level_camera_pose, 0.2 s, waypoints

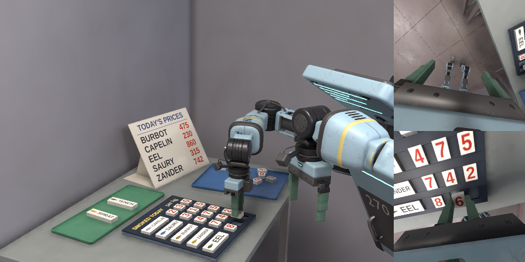R 135 684 1410, 0 100 0, 48 0 88, 27. L 263 492 1043, 0 100 0, -34 0 94, 110. Base. Camera 741, 0 28 96, 100 0 0
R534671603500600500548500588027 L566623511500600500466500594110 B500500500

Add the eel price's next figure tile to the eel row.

R533672600500600500548500588021
